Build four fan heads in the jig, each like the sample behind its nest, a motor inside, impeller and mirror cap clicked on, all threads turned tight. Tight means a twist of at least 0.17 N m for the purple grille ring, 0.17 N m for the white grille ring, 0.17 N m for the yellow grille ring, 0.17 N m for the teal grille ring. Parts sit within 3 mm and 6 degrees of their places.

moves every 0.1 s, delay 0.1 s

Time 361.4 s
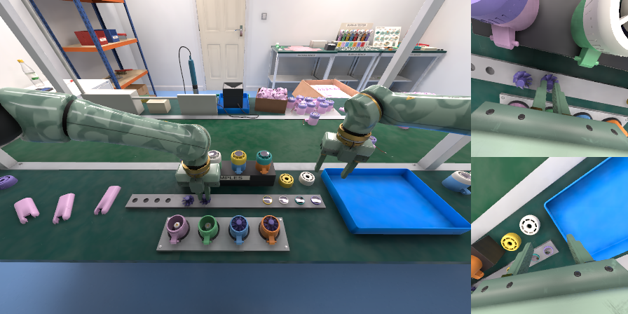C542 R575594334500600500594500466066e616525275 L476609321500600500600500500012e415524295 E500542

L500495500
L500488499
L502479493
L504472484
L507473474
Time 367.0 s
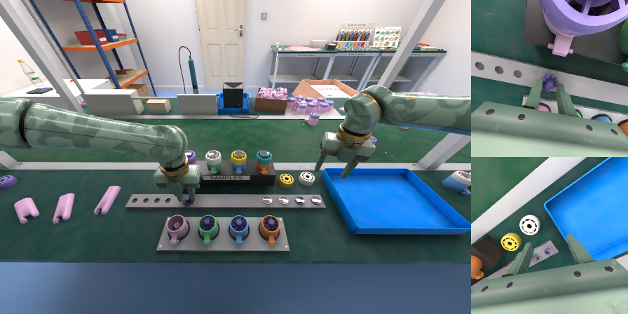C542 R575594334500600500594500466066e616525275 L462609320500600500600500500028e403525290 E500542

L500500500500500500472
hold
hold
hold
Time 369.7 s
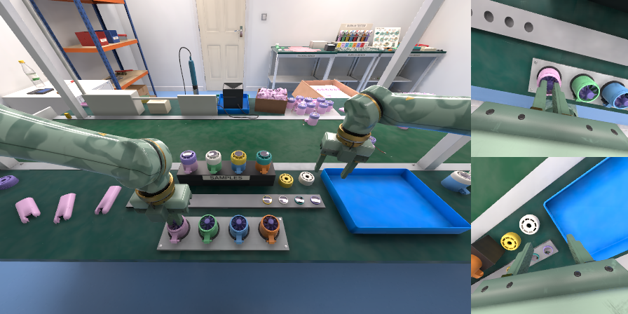C541 R575594334500600500594500466066e616525276 L461603299500600501600500500012e396518284 E500542

hold
hold
L499506500
L499501500
L499500500
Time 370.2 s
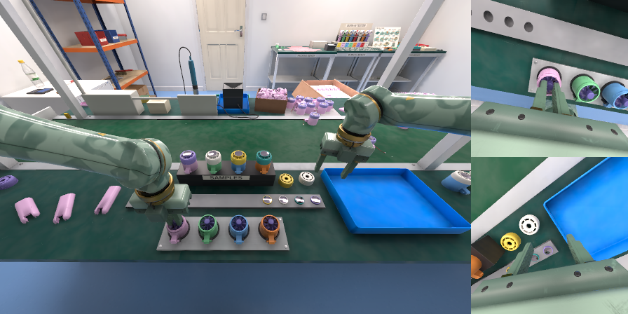C542 R575594334500600500594500466066e616525275 L461602298500600500600500500012e396518283 E500542

L499500499500500500510
hold
R499498500 L500498500
R497494502 L500489500
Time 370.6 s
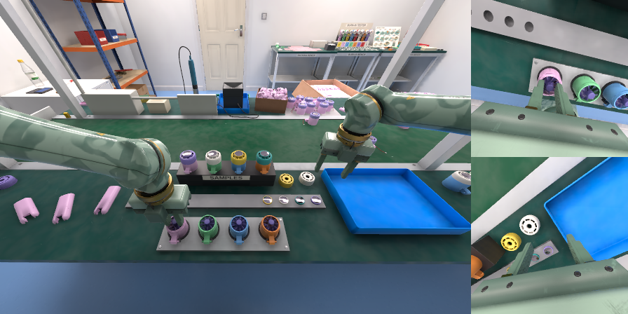C542 R575593334500600500594500466066e616525275 L461602298500600499600500500022e396518283 E500542

R494491506 L498480501
R487500515 L487474504500496500500
R480512522 L474474508500491500500
R480524521 L461484513500488500500
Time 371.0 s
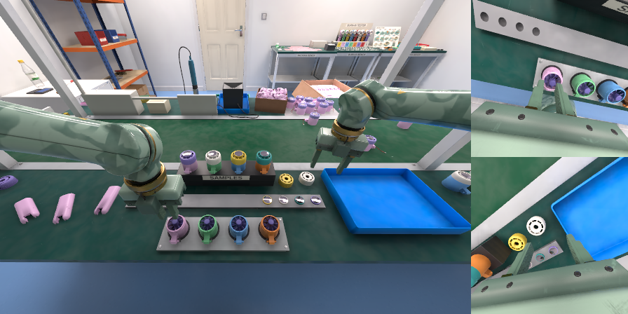C542 R570594339500600500594500466066e610525281 L456593300501600500600499506022e391513277 E500542

R484527516 L453494515500485501540
R492525509 L449500516500484501540e467520472
R497518503 L448502517500484501526e469526473
R499510500 L447503517500484500500
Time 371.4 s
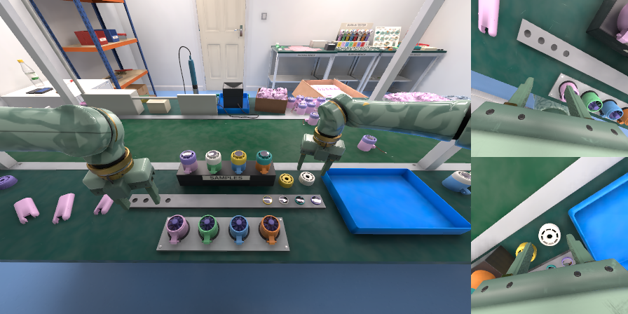C542 R566604344500600500594500466066e606530286 L433592307501600500595499530066e378520265 E500542

L448502517500483501500
L448502517500483501500e483518480
L448502517500484501500
L447503517500484501500
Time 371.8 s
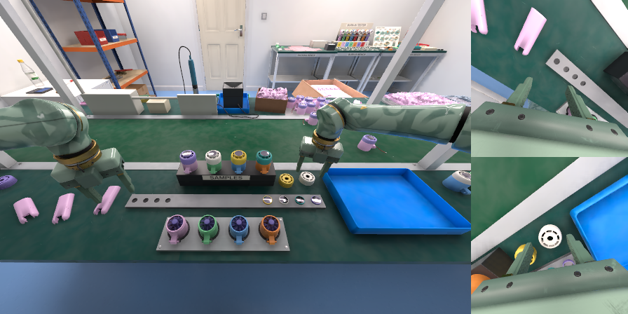C542 R566604344500600500594500466066e606531286 L414593313501600499587499549066e371527256 E500542

L448502517501484501500
L448502518501483501500
L447502518500483501500
L447502518500483501500
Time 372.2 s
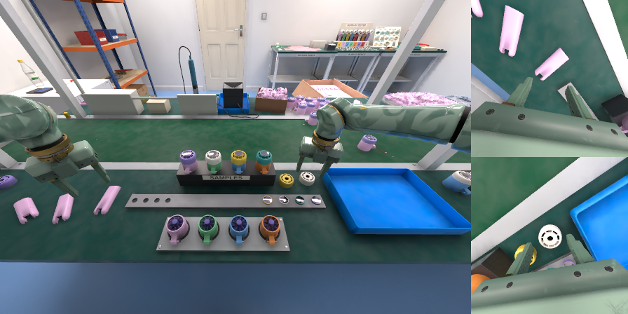C542 R566604344500600500594500466066e606531286 L392594321501600500573499568066e369530252 E500542

L448502517501484501500
L451501516501485501500
L455501515500486501500
L465501513500489501500
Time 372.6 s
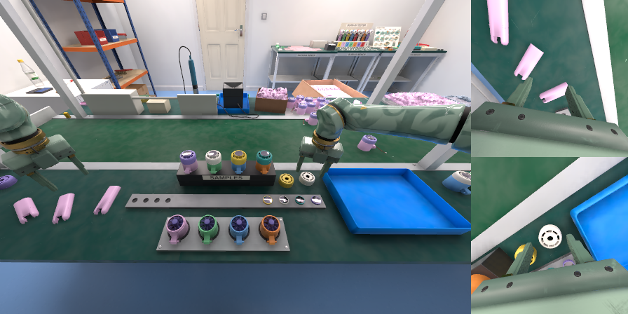C542 R566604344500600500594500466066e606531286 L372594327501600500556500583066e370531255 E500542

L476501509500492501500
L488500505501496501500
hold
L499499500
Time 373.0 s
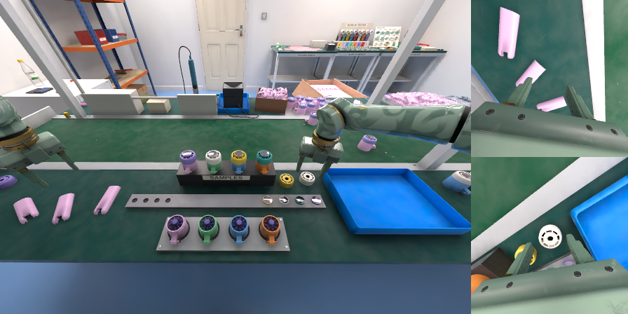C542 R566604344500600500594500466066e606531286 L365595329501600500550500587066e371532257 E500542

hold
R501501499
R501508499
R501515498
R501518498
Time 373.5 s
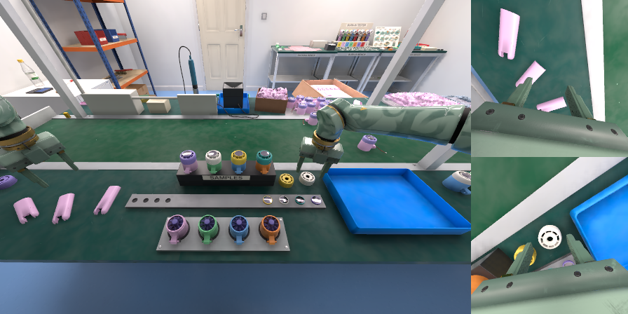C542 R566607344500600500594500466066e606533286 L365595329501600500550499586066e371532257 E500542

R501515499
R500509500
R500503499500500499494
R500500499
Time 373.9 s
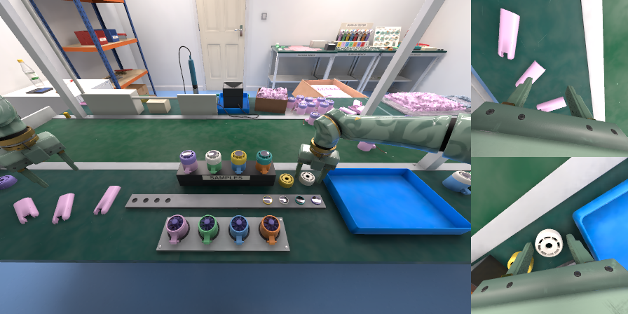C542 R566612344500600500594500466066e605535287 L365595329500600500550500586066e371532257 E500542

R500499499500500500494
hold
R500499500500500500494
hold
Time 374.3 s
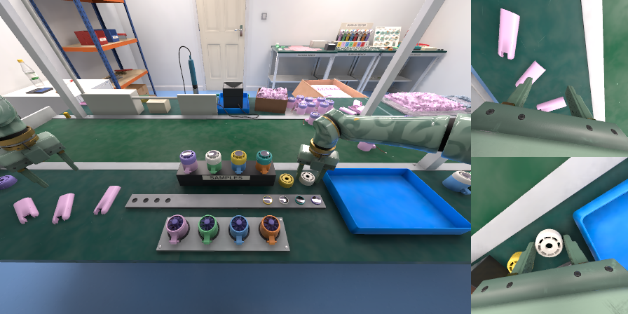C542 R566612343500600500594500466050e605535287 L365595329501600500550500586066e371532257 E500542

R500500499500500500494
hold
R500498499
R500489498500499500500
